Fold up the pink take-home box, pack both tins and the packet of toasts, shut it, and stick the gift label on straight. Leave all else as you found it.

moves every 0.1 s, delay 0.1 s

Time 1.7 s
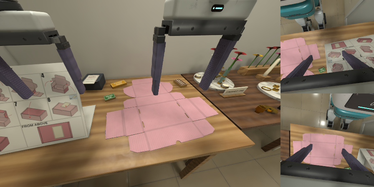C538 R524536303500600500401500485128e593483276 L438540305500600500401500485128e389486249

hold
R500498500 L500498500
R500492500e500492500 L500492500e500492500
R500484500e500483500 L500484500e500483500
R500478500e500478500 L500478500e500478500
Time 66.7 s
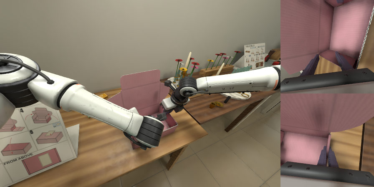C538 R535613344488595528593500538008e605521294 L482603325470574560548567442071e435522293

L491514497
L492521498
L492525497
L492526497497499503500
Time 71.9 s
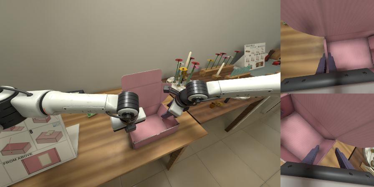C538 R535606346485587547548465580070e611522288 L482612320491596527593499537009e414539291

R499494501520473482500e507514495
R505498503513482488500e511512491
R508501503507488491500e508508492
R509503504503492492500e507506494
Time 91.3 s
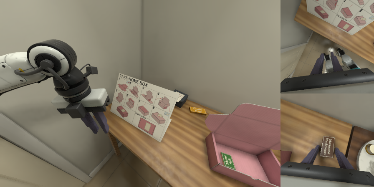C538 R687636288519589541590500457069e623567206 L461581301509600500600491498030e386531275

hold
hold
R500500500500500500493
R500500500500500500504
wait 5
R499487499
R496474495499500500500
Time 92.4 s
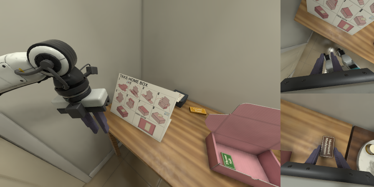C538 R687636287519589541590500457055e623567206 L461581301509600500600491498030e386531275

R485464485495499501500e499486485
R475459474490499503500e498482482
R469458467487500503500e498477481
R465460467486499504500e498478484
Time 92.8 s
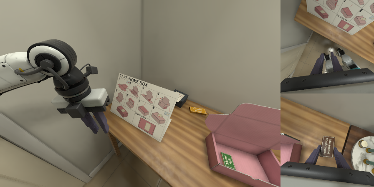C538 R679620280517593532591498458055e622561200 L461581301509600500600491498030e386531275

R458465474487499503500e497481486
R451472486490499503500e498485491
R446485502493500501500e499493495
R444495516e502498502
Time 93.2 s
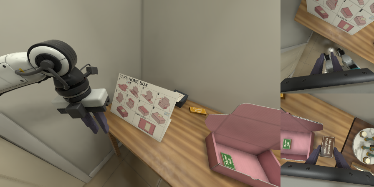C538 R661606271514598516591494460055e621553193 L461581301509600500600491498030e386531275

R443501523499500500500e505499507
R443504523502499499500e504501508
R447513522513498498500e487515485
R454524521525497498500e467519461
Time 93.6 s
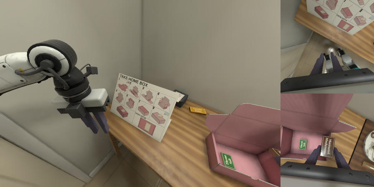C538 R636607280517597517591491460055e622553195 L461581301509600500600491498030e386531275

R468538514522497499500e471501462
R483548507512498500500e490483482
R494547503505499501500e505478500
R499538500e511481509
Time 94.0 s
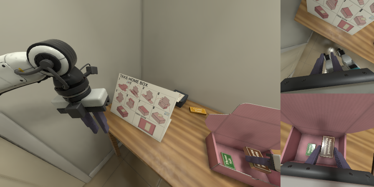C538 R625624286518589541592500462055e613553183 L461581301509600500600491498030e387531275

R500527499e512486512
R500519499500500500514e509491509
R500510499e505495506
hold
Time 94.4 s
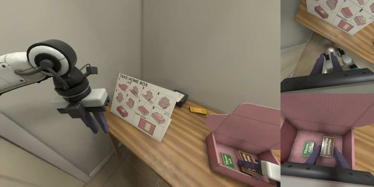C538 R625635285517589542592500462055e618547187 L461581301509600500600491498030e386531275

hold
hold
hold
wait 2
R501474500e504468502 Le500500500
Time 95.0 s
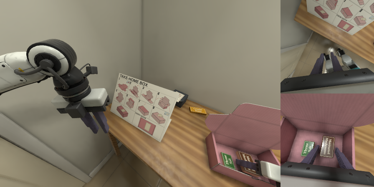C538 R625635285517589542592500462069e618546188 L461581301509600500600491498030e386531275

R499448501e503445504
R489443509498502502500e505458510
R479452519496505505500e512484521
R467468529493509509500e526501542
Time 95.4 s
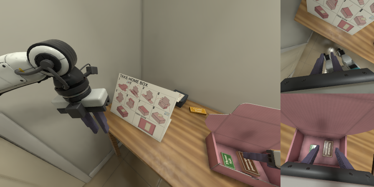C538 R622616288516590540591501460069e620531190 L461581301509600500600491498030e387531275

R457482535491512511508e533511566
R450488533491515510500e529513577
R446489527492519508500e520511579
R444487521493521505500e511511583
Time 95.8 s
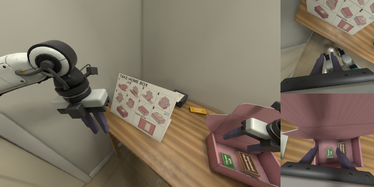C538 R603608301509596526581508442077e631534214 L461581300509600500600491498030e386531275

R442488517493521503500
R442487518493522503500
R445489520493524503500
R458494532492528505500
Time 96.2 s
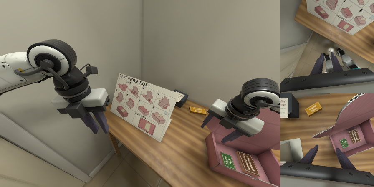C538 R579602310510599512557504418077e633538252 L461581301509600500600491498030e386531275

R474499546491532506500
R490504554491534507500e473501545
R501507556492534505500
R514511556495530498500
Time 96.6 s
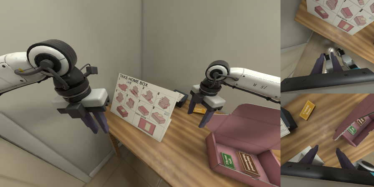C538 R569602330504600494512493401077e621540279 L461581301509600500600491498030e386531275

R525516554498525490500
R534519552499522485500
R539520549500518484500
R544522544502508484500
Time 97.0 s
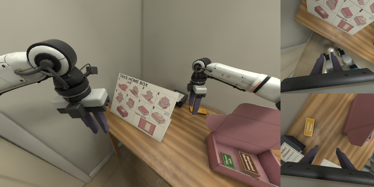C538 R580608352514598485474489404077e607541294 L461581301509600500600491498030e386531275

R549525541503498484500
R552526538504493484500
R549525534504492485500
R532515522503494490500
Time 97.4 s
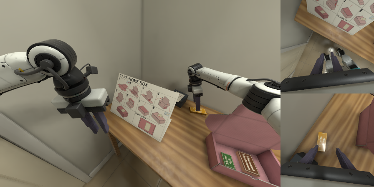C538 R600619369535593487473497404077e592545304 L461581301509600500600491498030e386531275

R514505509
hold
hold
R502501501500500499500
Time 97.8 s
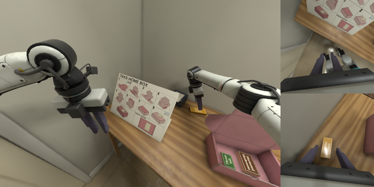C538 R605622373540591490476500403077e587547306 L461581301509600500600491497030e386531275

R501500500
R500510500500500500497
R501529500500501500496
R501537500
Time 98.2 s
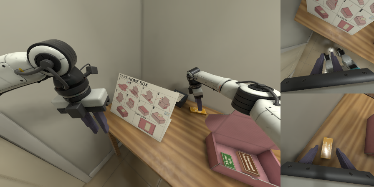C538 R606625373541591490476500403074e586548306 L461581301509600500600491498030e386531275

R500530501500501500497
R500517501501501500500
R500507500501500499497
hold
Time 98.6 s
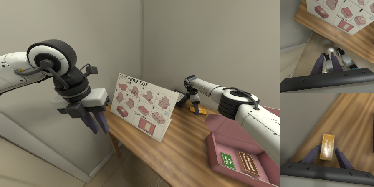C538 R606636372541591489474500403067e578555307 L461581301509600500600491498030e387531275

R501500500500500500500
R500500500500500500497
hold
R500500500500500500497
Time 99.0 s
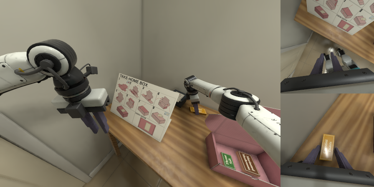C538 R606636373541590489474500403064e579555307 L461581301509600500600491498030e386531275

hold
R500500500500500500497
hold
R500500500500500500497
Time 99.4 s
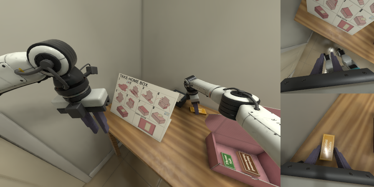C538 R606636372541590489474500403058e579555307 L461581301509600500600491498030e386531275

hold
R500500500500500500497
hold
R500500500500500500497
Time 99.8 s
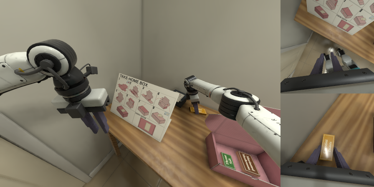C538 R606636372541590489474500403051e579555307 L461581301509600500600491498030e386531275

hold
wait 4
R498487500
R492473498499500501500
R476464491496500505500
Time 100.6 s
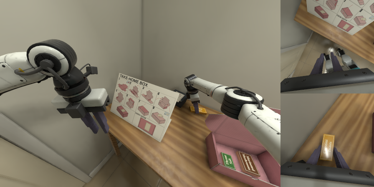C538 R605632372541590489474500403051e580554307 L461581301509600500600491498030e386531275

R459463483492500508500
R451463479490499509500
R450465476490499509500
R458472474495496510500
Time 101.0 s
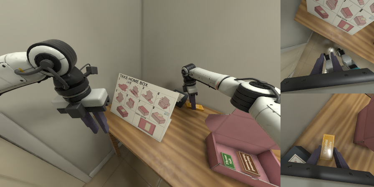C538 R588617366531593480476487404051e585546307 L461581301509600500600491498030e387531275

R467479473500493511500
R471482471502492511500
R469480466504491512500
R466478461506489514500e539492474
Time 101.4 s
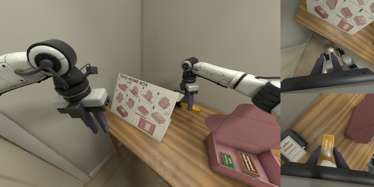C538 R573607354519597483489485402051e596542301 L461581301509600500600491497030e386531275

R467479454507487515500
R469480449507485516500
R482487444504484510500
R498496440502483502500
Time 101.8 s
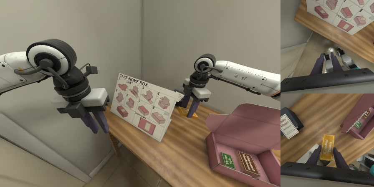C538 R560598334501600497511497401051e613540288 L461581301509600500600491498030e386531275

R510503438501483498500
R518505439501484497500
R531506447500485498500
R543506456497486500500
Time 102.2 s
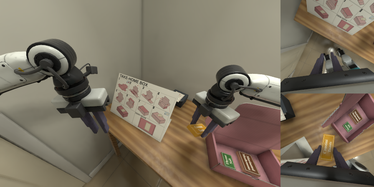C538 R565599308505600502535500406051e625539272 L461581301509600500600491498030e386531275

R552506464495488502500
R556506470495490503500
R557506473496490503500
R557506474497489503500e498493435
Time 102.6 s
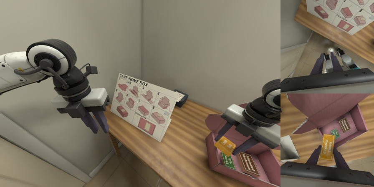C538 R588601293501600497551497414051e634536240 L461581301509600500600491498030e386531275

R556509480505483497500e491496436
R553514488514475490500e485496430
R546515493519471486500e476495431
R538515498521471485500e469497432
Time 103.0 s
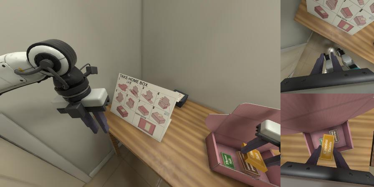C538 R611607285507599510574501432051e630534210 L461581301509600500600491498030e386531275

R532523499518475487500e470503445
R525531500514481490500
R515536500508489494500
R506536500503496498500e503502503
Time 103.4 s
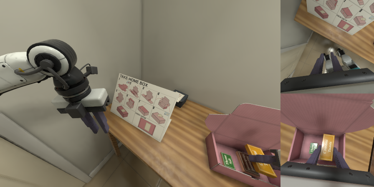C538 R624618284516591537592500460051e618534188 L461581301509600500600491497030e386531275

R501529500e508499511
R500521500500500500515
R500511500
R500504500
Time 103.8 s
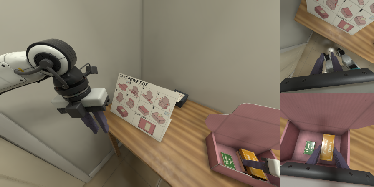C538 R625629284516591539593500462051e620535190 L461581301509600500600491498030e386531275

hold
hold
hold
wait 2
R499476500499500500500
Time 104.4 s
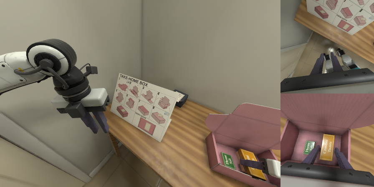C538 R625629284516591539592500462066e620535190 L461581301509600500600491498030e386531275

R497452501498500501500
R486449507495499503500e501480504
R474459516492498505500e514492522
R462473524490498507500
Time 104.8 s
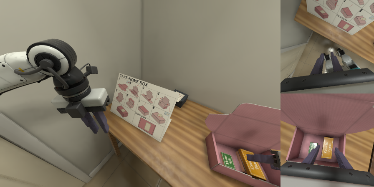C538 R623614285514592536593500462066e620528190 L461581301509600500600491498030e387531275

R453484527489498507500
R449486526489498507500
R448485523489498507500
R448483521490498506500
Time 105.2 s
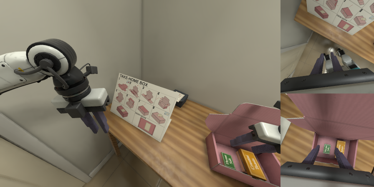C538 R604605296504598521593504465066e631529213 L461581301509600500600491498030e386531275

R448482520491498506500
R448482520492499506500
R451483518493499505500
R469489511495499503500
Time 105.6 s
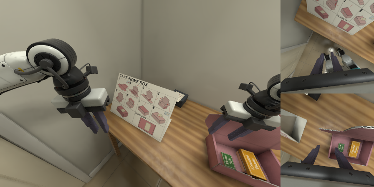C538 R581597305495600507594508466066e634536244 L461581301509600500600491498030e387531275

hold
hold
hold
hold
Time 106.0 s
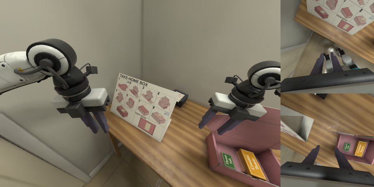C538 R573594308492600503594508466066e632538254 L461581301509600500600491497030e386531275

B500500494
R500500500 B501500485
B501500474
R501500500 B501500464
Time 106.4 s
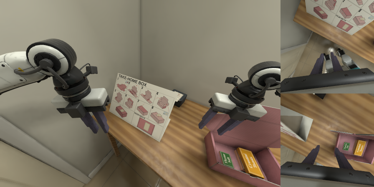C538 R573594308492600503594508466066e632538254 L461581301509600500600491498030e387531275

L501500500 B501500454
B502500445
B502500438
B502500432
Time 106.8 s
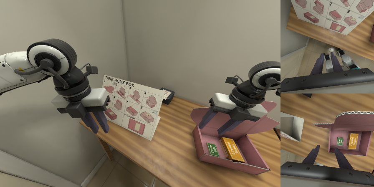C538 R574594308492600503594509466066e632538254 L461581301509600500600491498030e387531275

R501500499 L501500500 B502500427
B503500424
B503500422
B503499421
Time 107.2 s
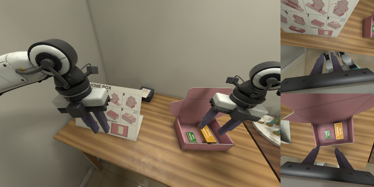C538 R574594308492600503594509466066e632538253 L461581301509600500600491498030e387531276

B502499422
B502500425
B502500429
L499500500 B502500434
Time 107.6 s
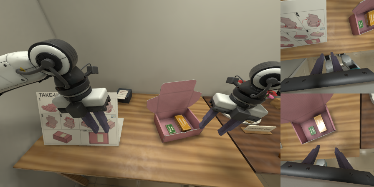C538 R574594308492600503594509466066e632538253 L461581301509600500600491498030e387531275

B502500441
B502500449
R499500500 B502500459
R499500501 L499500500 B501500468
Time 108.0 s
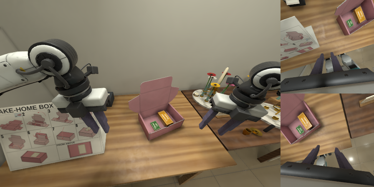C538 R574594308492600503594509466066e632538253 L461581301509600500600491498030e387531275

R499500501 B500500478
B500500489
R499500500 L499500499
hold
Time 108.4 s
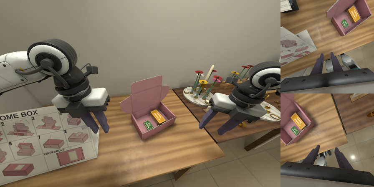C538 R574594308492600503594509466066e632538254 L461581301509600500600491497030e387531275

hold
hold
R500501500 L500501500
R500506500e500506500 L500506500e500506500
